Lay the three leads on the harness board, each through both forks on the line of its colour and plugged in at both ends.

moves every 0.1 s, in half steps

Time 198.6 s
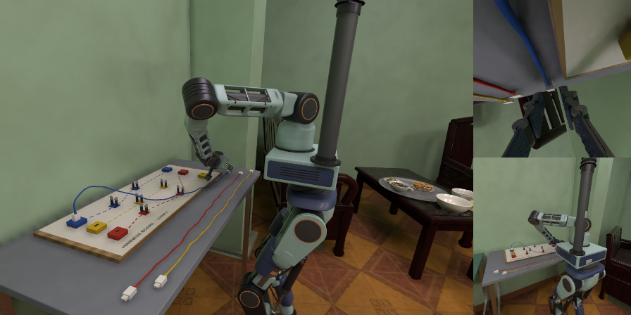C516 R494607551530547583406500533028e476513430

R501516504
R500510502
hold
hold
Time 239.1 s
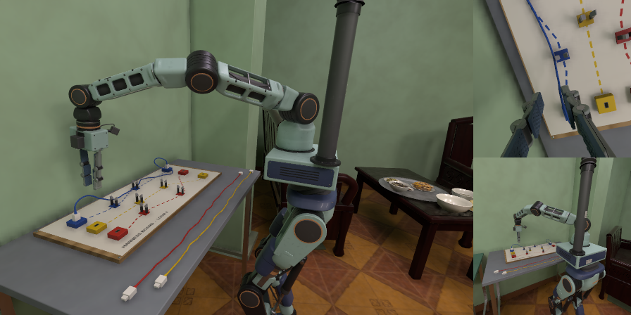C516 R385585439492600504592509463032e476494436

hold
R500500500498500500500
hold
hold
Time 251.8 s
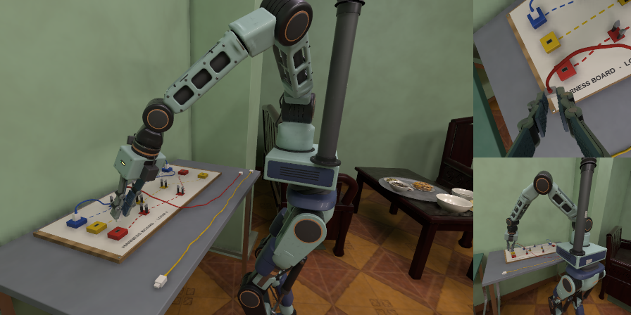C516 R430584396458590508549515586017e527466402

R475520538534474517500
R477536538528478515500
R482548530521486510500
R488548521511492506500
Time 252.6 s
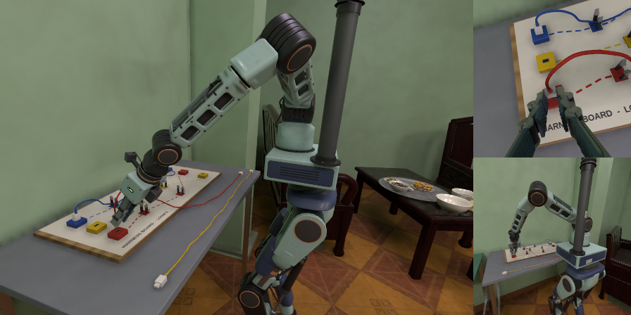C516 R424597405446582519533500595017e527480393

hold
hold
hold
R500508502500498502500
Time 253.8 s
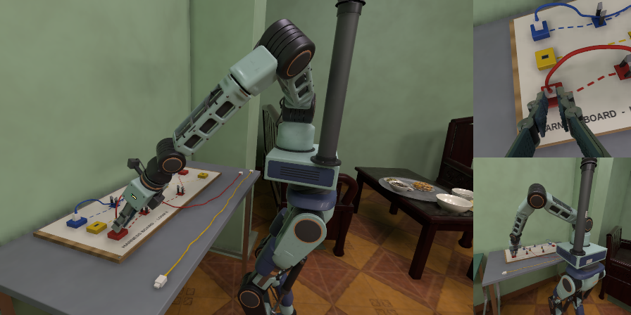C516 R424601406443580518531501595017e526483392

R502530502
R502526502
R502520502
hold
hold
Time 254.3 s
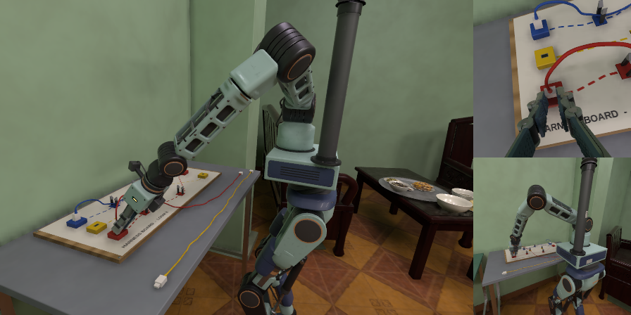C516 R424603406442580518531501595017e526485391

R502512502
R502506502
R500502500
R500498500
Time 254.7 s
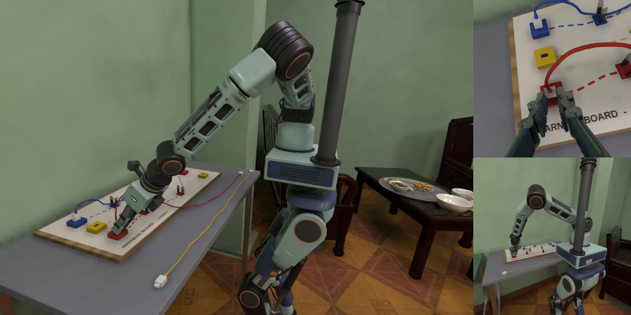C516 R424602406443580518531501595017e526484392

R500496500
hold
hold
R500500500
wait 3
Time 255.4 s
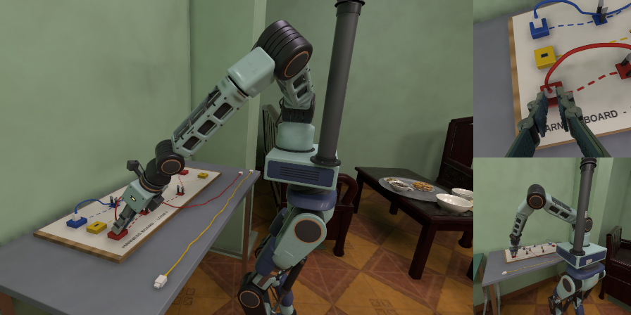C516 R424602406444581518531501595017e525483392

R500500500500500500511
hold
hold
hold
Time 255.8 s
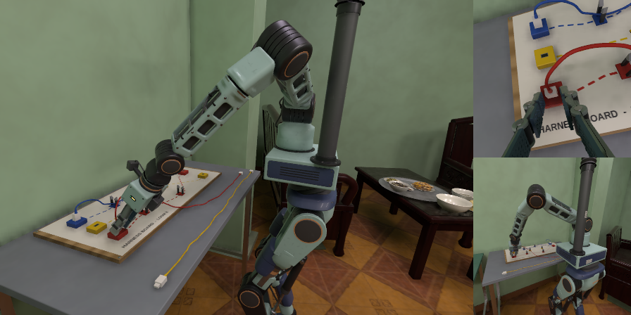C516 R424602406444581518531501595028e525483392

hold
hold
R514480497
R529460492
R541438491502498498500
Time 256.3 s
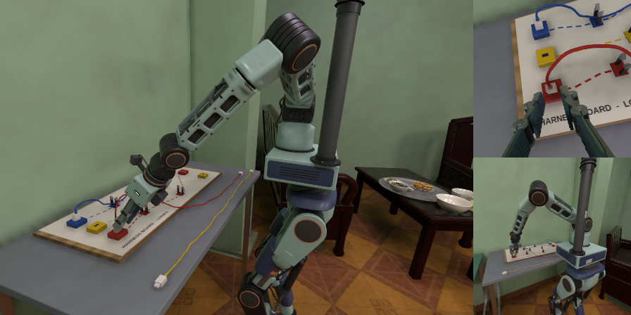C516 R428597404444581518530500595028e529480392

R547426498504496491500
R549418520508488482500
R550416544515478472500
R554436572519474465500
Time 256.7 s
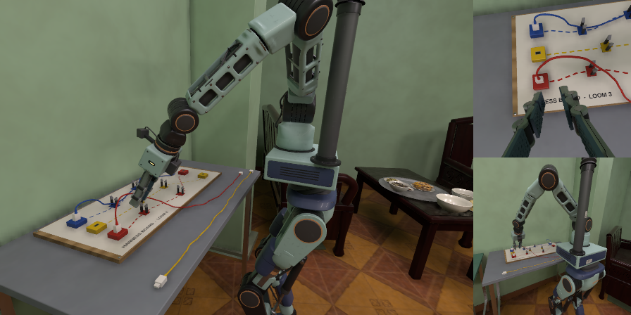C516 R439579410454587518518490598028e536461402

R558462592519474463500
R561484606517476466500
R562498609518476468500
R562504609518476468500
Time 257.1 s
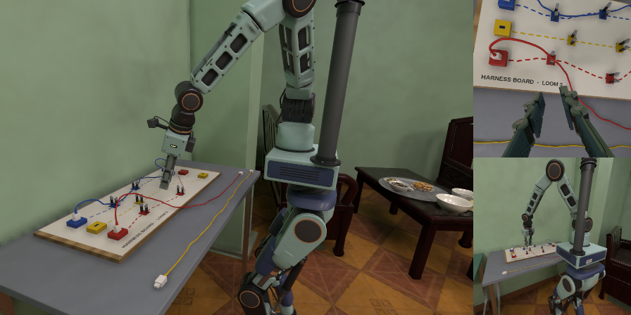C516 R452575433473593522495475597028e532447418

R562504607516478468500
R562502607516478468500e484480542
R562502609516478468500
R559504606516478470500
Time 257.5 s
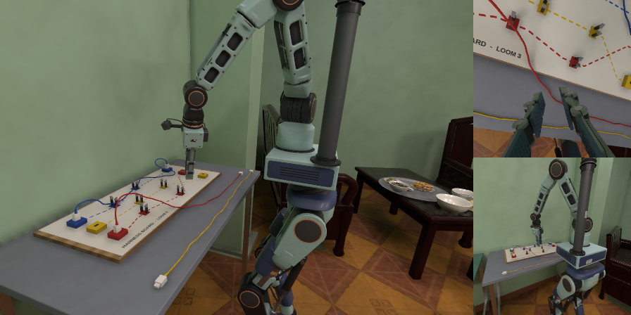C516 R465576456490595530472469591028e529442430

R559504606516478470500
R561502606516478470500
R559502606516478470500
R559502606516478470500
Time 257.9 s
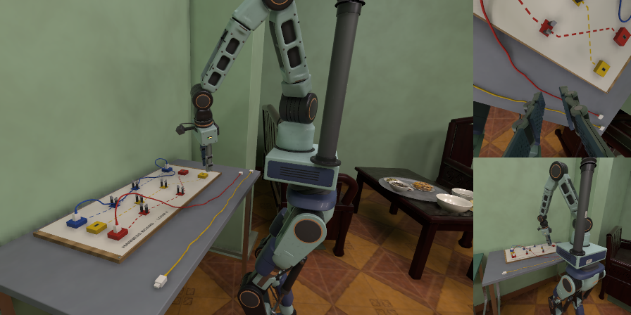C516 R478576479505592539450468581028e524440436

R559502606518478470500
R562500607518476470500e471516496
R559500606517476472500e468520493
R560502608517478472500e460526492
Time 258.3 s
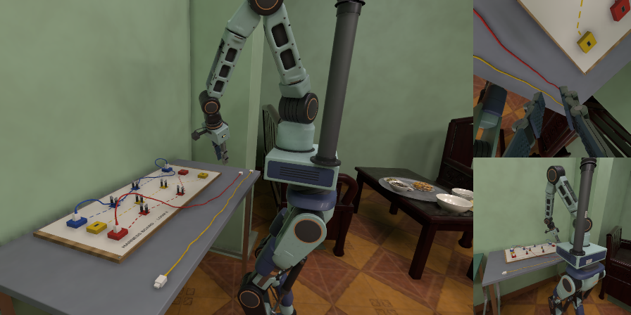C516 R491576503516584552430473566028e518443438

R559502606516478470500e450534488
R557506606518476470500e439548480
R555514605518476470500e422570472
R550532600518474470500e403606459
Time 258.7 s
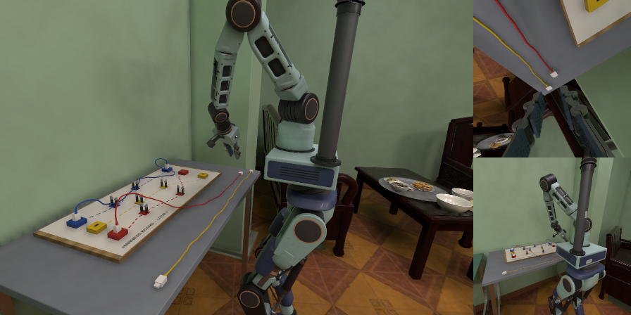C516 R503579526524572565415484550028e505453435

R544548591518474468500
R529560569517478472500
R516568546514480479500
R508560527509486486500
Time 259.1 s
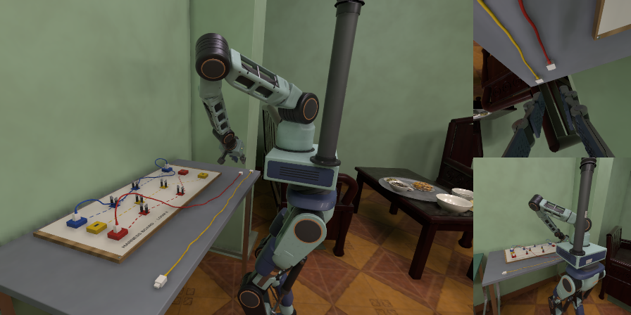C516 R509592540527560576406497535028e485485426

R506544519506490489500
R502524510
R498508502
hold
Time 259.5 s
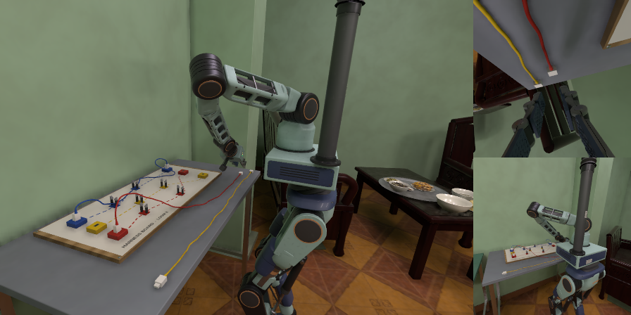C516 R510596542526557578405500532028e482497423

hold
R500512510
R501526522
R500536531
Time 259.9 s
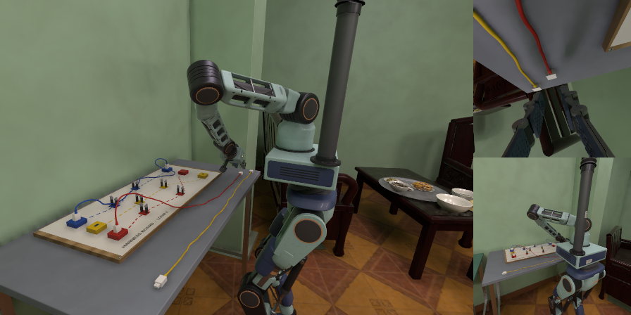C516 R510600545526558577405500532028e480501425

R501540533
R501538524
R501532516
R502524508500498502500
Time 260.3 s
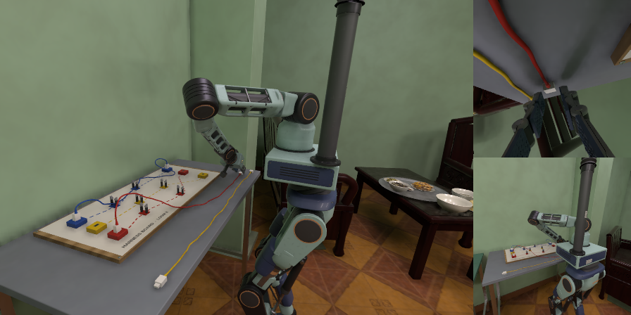C516 R510608550526558577405500532028e477512428

R501516504
R502508502
R500504500500500500500
hold
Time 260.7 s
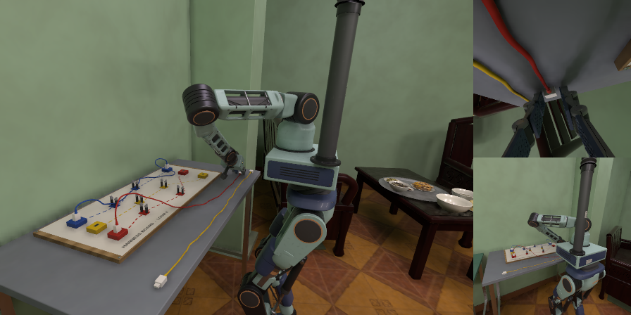C516 R511610550526557578405500532028e477516428

hold
R500500500500500500472
hold
hold
hold
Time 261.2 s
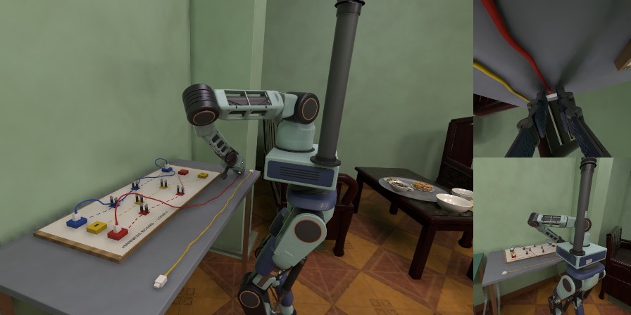C516 R511610550526557578405500532017e477516428

hold
hold
hold
hold
R500496500
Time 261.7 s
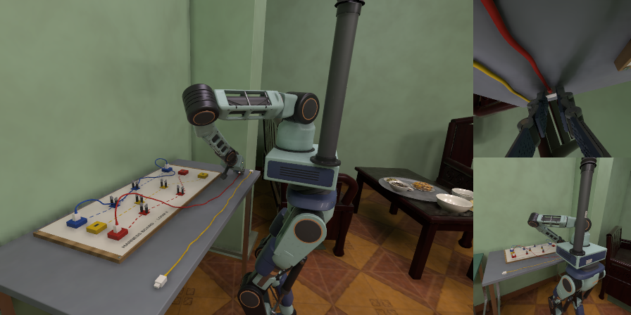C516 R511610550526557578405500532017e477516428

R500478500499504504500
R500456500496508511500
R501438504491518526500
R500430508488528541500
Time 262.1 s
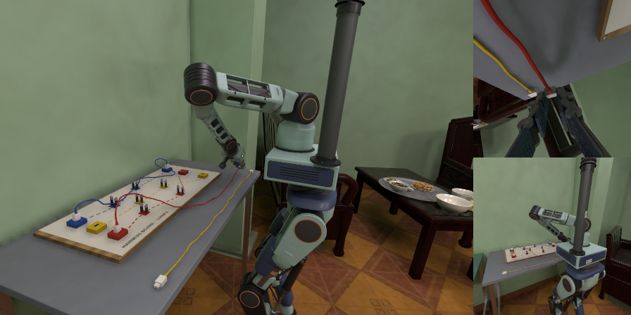C516 R510599551524564573410488541017e476502432

R498436511486532548500
R497448513484532548500
R497452515480530549500
R497456515478526550500
